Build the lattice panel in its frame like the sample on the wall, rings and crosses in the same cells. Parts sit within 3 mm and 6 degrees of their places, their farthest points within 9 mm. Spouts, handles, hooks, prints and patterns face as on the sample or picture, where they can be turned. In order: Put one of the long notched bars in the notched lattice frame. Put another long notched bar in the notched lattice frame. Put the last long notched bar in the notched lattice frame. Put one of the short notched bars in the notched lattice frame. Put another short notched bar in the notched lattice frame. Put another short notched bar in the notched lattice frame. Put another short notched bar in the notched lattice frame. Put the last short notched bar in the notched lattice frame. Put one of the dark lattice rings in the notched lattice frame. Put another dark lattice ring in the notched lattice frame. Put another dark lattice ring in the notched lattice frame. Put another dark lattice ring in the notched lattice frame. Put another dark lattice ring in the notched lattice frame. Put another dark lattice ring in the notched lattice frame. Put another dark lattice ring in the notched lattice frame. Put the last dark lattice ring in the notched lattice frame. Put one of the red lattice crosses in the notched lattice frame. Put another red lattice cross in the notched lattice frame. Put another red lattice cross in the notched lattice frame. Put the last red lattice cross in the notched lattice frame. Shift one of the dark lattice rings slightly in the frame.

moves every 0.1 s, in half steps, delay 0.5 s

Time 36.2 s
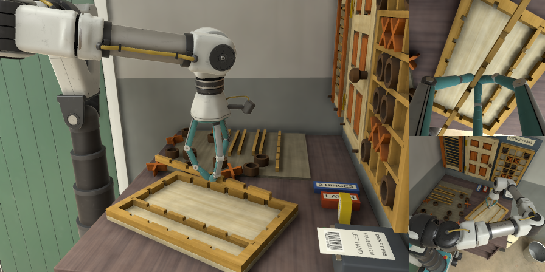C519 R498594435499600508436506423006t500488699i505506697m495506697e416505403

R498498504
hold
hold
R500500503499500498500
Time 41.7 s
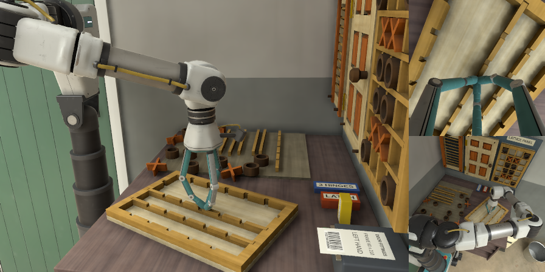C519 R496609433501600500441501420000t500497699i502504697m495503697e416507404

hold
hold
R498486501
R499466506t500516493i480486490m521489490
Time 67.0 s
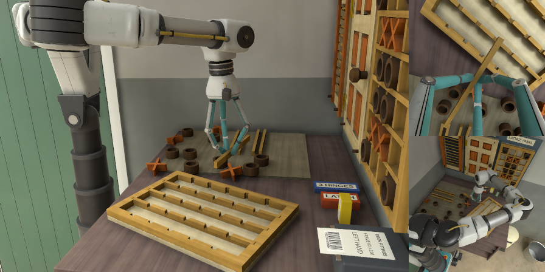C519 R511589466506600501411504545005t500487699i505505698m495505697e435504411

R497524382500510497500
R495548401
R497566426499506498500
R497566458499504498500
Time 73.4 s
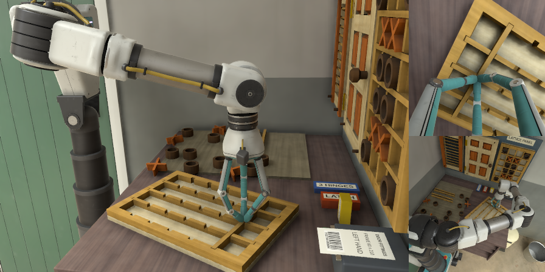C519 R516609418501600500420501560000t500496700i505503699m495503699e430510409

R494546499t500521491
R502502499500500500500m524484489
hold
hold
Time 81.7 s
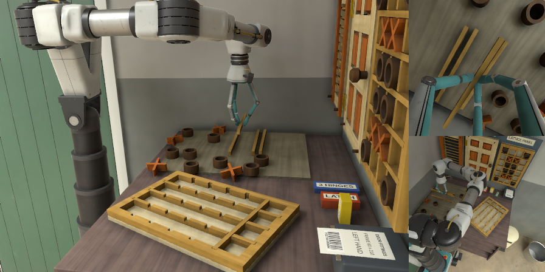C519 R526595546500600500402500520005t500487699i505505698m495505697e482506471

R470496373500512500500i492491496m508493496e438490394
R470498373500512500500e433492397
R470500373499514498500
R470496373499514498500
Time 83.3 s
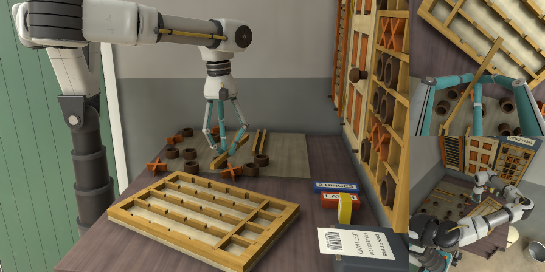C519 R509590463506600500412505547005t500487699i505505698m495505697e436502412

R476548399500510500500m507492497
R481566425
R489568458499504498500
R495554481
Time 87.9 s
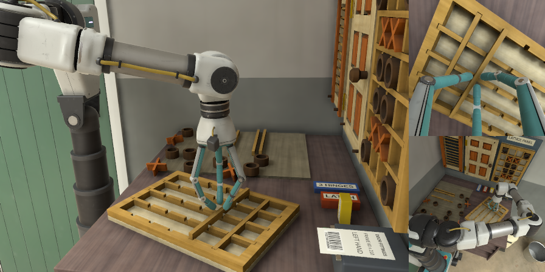C519 R503604425501600500419500559017t500484700i512507700m487507700e418508404

R497500503499498498500t500505500m504498500
R497502503i497498499m505497500
R497506503t500507497i492495496m506496497
R498510501500498500500m506496497
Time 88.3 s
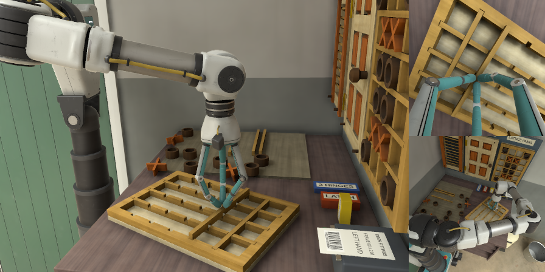C519 R504604426499600500419499559004t500492700i506504700m492505699e421507405

R500512503i492495497
R500512503m507496497
R500512503
R497510503
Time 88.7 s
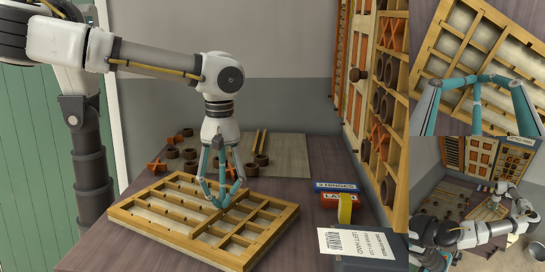C519 R504604426500600500419500558000t500495701i505503701m494503701e421507405

R497510503
R497512503
R498516501
R498518501t500506498i493496497
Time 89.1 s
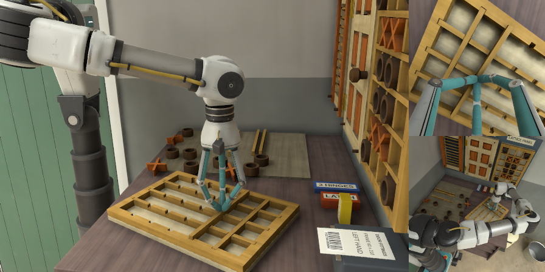C519 R504607426500600500418500558000t500495700i504504700m494503700e421508405

R498518501
R498522501i493496498m506496498
R498526501
R498530501t500512495i484491494m514492494
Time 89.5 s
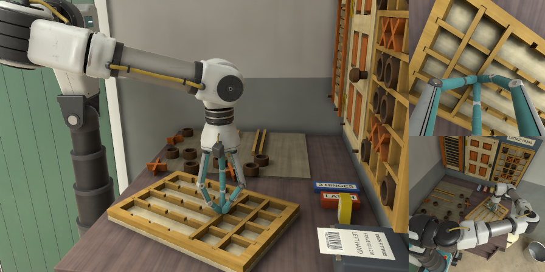C519 R504608426500600500418500558000t500495700i504503700m494503700e422508405

R498534501t500520491i475486488m523487489
R497538500t500522490i472484487m526485487
R497542500
R502502499500500500500t500522491
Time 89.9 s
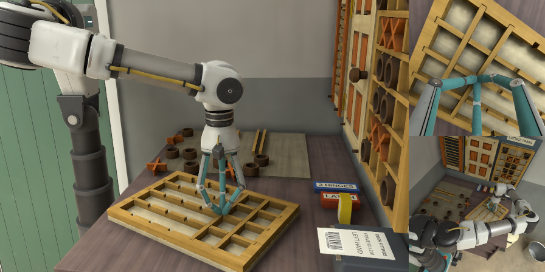C519 R504609426500600500418500558000t500495700i505503699m495503699e422509406

hold
hold
hold
hold
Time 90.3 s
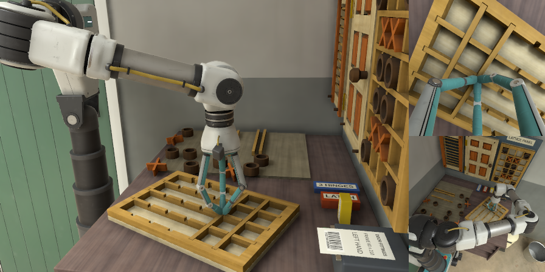C519 R505609426501600500418501558000t500496699i504503698m496503698e422509406

hold
R498488501
R499468506t500520491i474484487m524485488
R502442522500498500500t500511494i483489491m515490492
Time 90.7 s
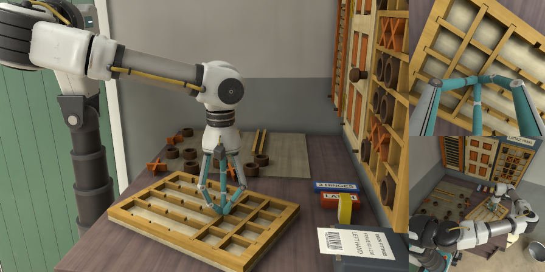C519 R505609426501600500418500558000t500497699i503504698m496504698e422509406

R502424547500496500500t500494499i501500498m498499498
R505432580500494500500t500483500i514508500m487506500
R509452608500492500500t500483501i515510501m486508501
R513476625498490501500t500488501i512508502e553488522
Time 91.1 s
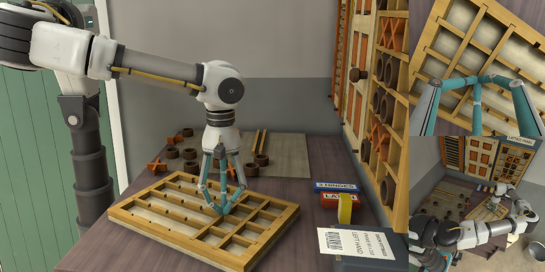C519 R505608426500600500418500558000t500497699i503503699m496503699e422509406

R514488632500490500500t500497500m496503501e564488528
R512494634500488500500i501500500
R512498634500488500500i500499500
R512498634500486500500
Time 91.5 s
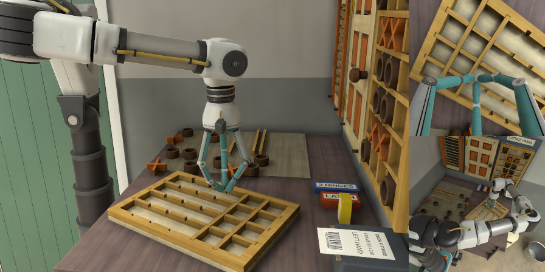C519 R506597435501600500417501556014t500485698i510507698m489506698e423506406

R512498634501486502500t500501501i499499500m501500500
R512498634501486502500
R512498634500486500500i500499500
R511498632500486500500
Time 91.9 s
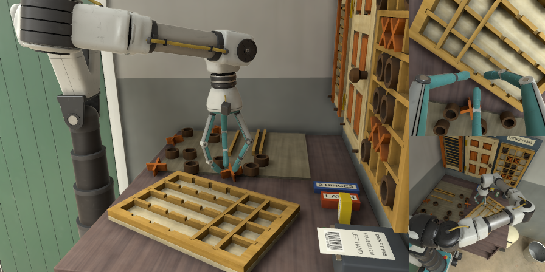C519 R509595458501600500413501550030t500478699i518512700m481510699e434504411

R511498632500486500500e573500572
R513498631500486500500e571496576
R514496632502486499500e570498585
R512500634502486499500
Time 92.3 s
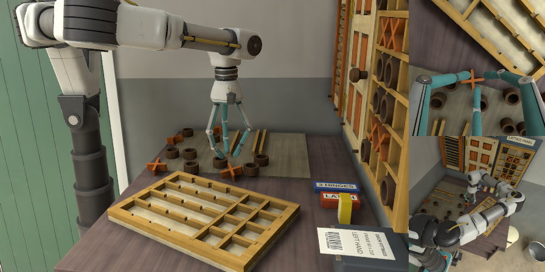C519 R512595482500600500409500542029t500479700i517511700m482510699e448504420

R514496632502488499500
R511500632500488500500
R511506629500490500500
R511520619500490500500
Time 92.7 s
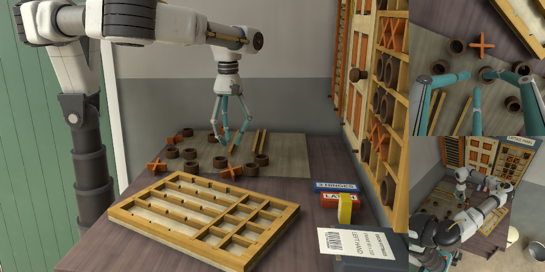C519 R514595505500600499406500534029t500479700i518510700m482510699e462504433

R509534601502492499500
R504544566
R501544533
R499530508
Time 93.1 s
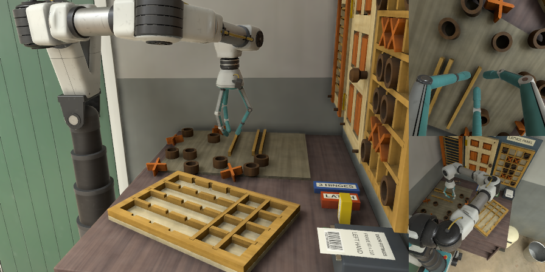C519 R517595528500600499404500527029t500479700i518510700m482510699e474505450

hold
hold
hold
hold
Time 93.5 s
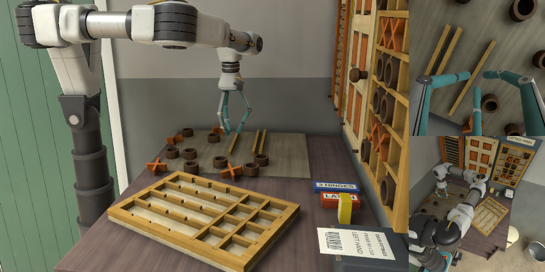C519 R519602544500600499403500522029t500479700i518510700m482510699e481509466

hold
hold
hold
R498500501
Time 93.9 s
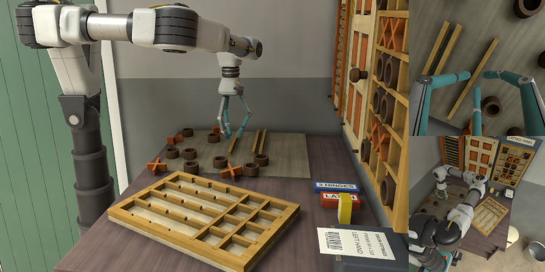C519 R519605545500600500403500522029t500479700i518510700m482510699e481511467

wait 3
R498508504
R498520504
R498528504
R500530503
R500528503
R497524503
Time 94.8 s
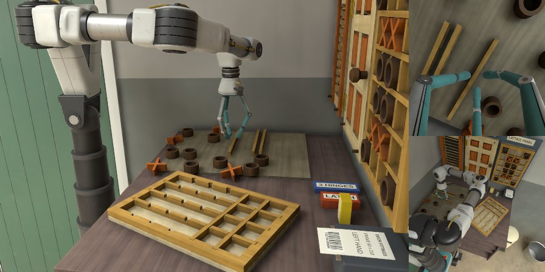C519 R519605545500600500403500522029t500479700i518510700m482510699e481512467

R497514503
hold
hold
Rt500504500i497499500m502499500
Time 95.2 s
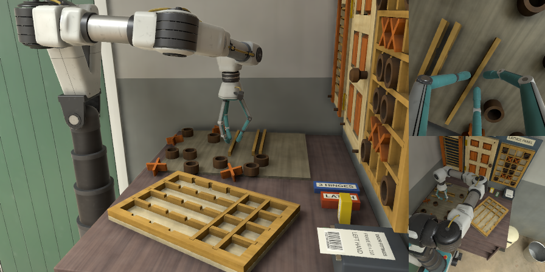C519 R519609545500600500403500522029t500479700i518510700m482510699e481514468

Rt500506500i495498500m507496500
Rt500506500i495498500m508495500
Rt500506500i496497500m504498500
Rt500501500i499499500
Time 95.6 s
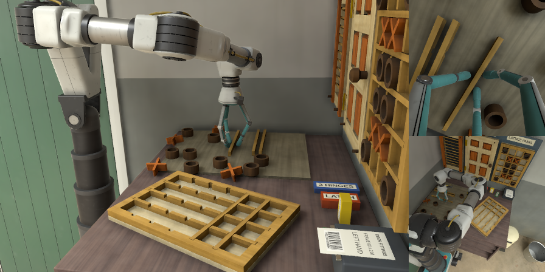C519 R519613545500600500403500522029t500479700i518510700m482510699e481516468

Rt500505498i495497498m505497498
Rt500509496i490494496m510494496
Rt500511496i487492495m513492495
R498496501i490492496m510492496
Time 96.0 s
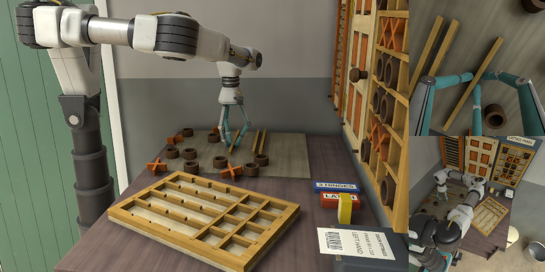C519 R519613545500600500403500522016t500485700i513508700m489507699e481516468

R498484501t500511496i492493496m509492496
R500466503m508493496
R500440503e502464496
R498422501
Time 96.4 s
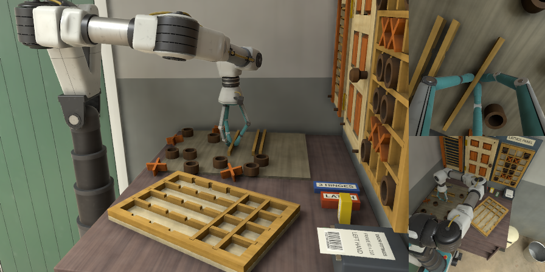C519 R519613545500600500403500522009t500488699i508507698m493506698e481516468

R497420503498498501500
R497432503
R498458504
R498480504500500500500t500510497i493492497m507492497
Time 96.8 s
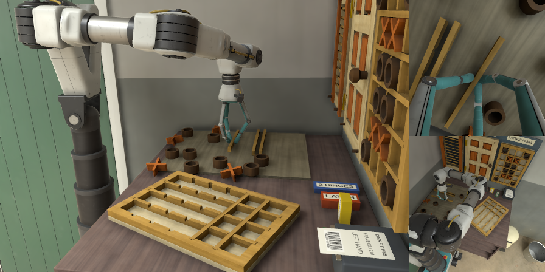C519 R519609545500600500403500522006t500489699i506506697m495506697e481515468

R498494501
hold
R498498501
R497496500
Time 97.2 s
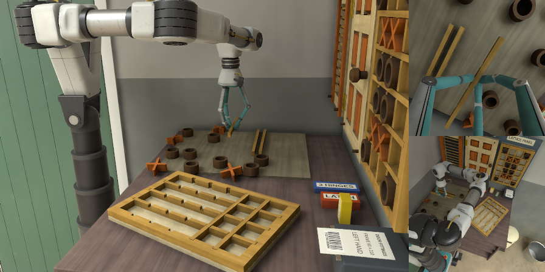C519 R519596545500600500402500522006t500489699i506506697m495506697e481507467

R495484491500502500500
R490470475
R482466445499504498500
R475470415500506497500
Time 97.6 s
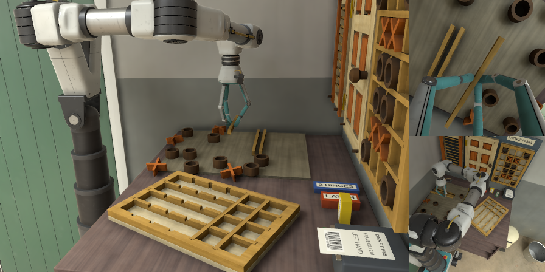C519 R519595545500600500402500522006t500488699i506506698m495506698e481506466

R469480394500510497500
R467490383502512499500
R466496381500512500500i494492496m507491496
R466498381500512500500
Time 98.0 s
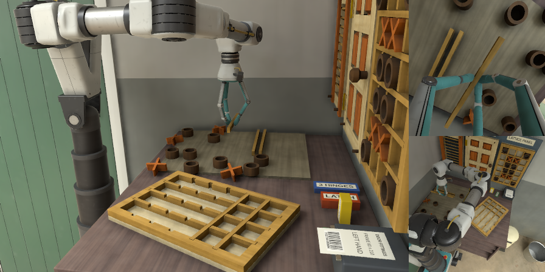C519 R518592542500600500403500523006t500488699i506506698m495506698e480505464

R465498382499512498500
R463498381500514497500i493493496m508493496
R465498379500514497500
R466498381500514497500
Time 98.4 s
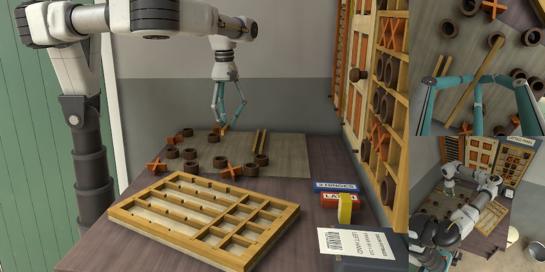C519 R513589523502600500404502528006t500488699i506506698m495506698e472502447

R466498381500514497500
R466496381500516497500
R465496379500516497500
R465498379500514500500
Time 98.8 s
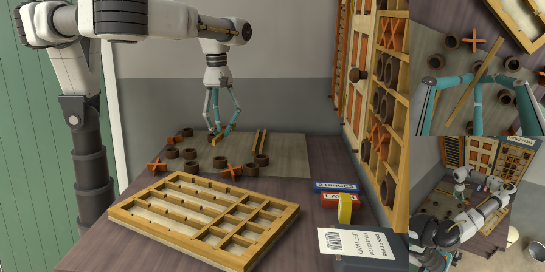C519 R507589501503600501407503536006t500488699i506506697m495506698e459502429

R466498381500514500500
R466498381499514498500
R466498381500514497500
R465502382500512497500
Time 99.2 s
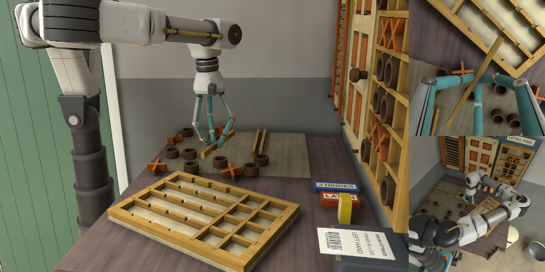C519 R502589479506600501411504545006t500488699i506506697m495506698e441503415

R466514384500512497500
R468528390499510498500
R474550410499508498500
R482566435499506498500e464502493
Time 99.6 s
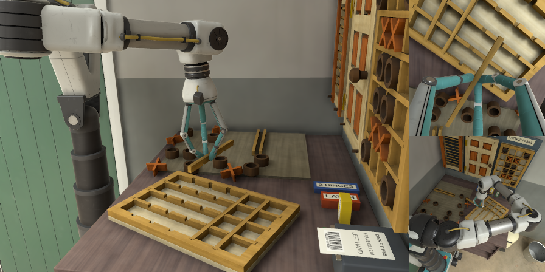C519 R496589457507600501415505552006t500488699i506506697m495506698e422505406

R488566466
R494550487
R497530500500502500500
Ri493494497m507492496
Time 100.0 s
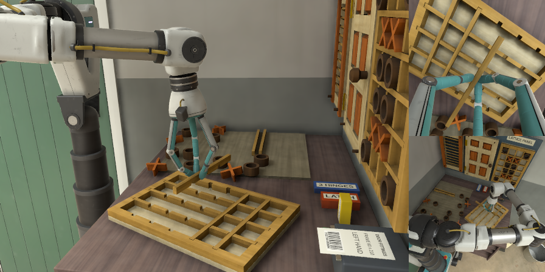C519 R490593436508600502419506558006t500488699i506506697m495506697e405507401

hold
hold
hold
hold
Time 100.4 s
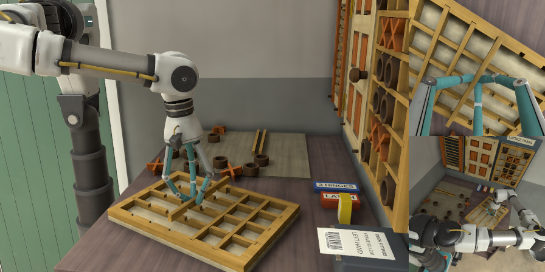C519 R488604429508600501420506560006t500488699i506506697m495506697e401507401

hold
R500496503
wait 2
R498500504502500496500
R497504505
R495510504502500496500
R497512503
R498510501
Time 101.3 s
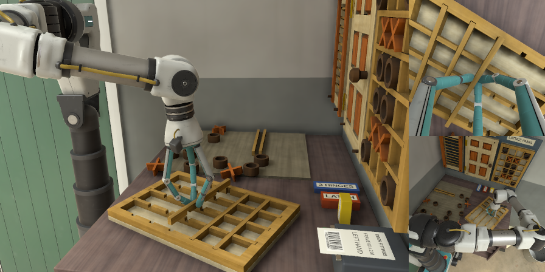C519 R488605429508600501420506560006t500488699i506506697m495506697e401508401

R500506503
R500506503
R500506503
hold
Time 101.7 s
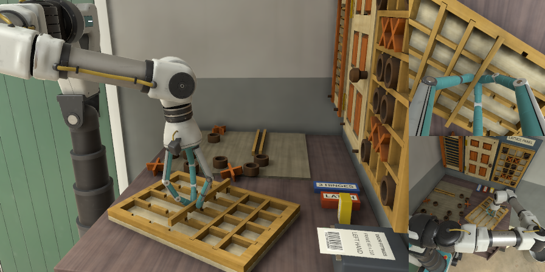C519 R488606430510599502420507560006t500488699i506506697m495506697e400508400

hold
R497500503
hold
hold
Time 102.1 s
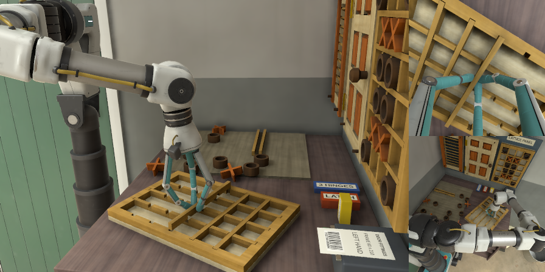C519 R489608430511599503421507560006t500488699i506506697m495506697e401508401

R497494503
R497488503t500511496i493493497m506492497
R497486503
hold
R497496503
hold
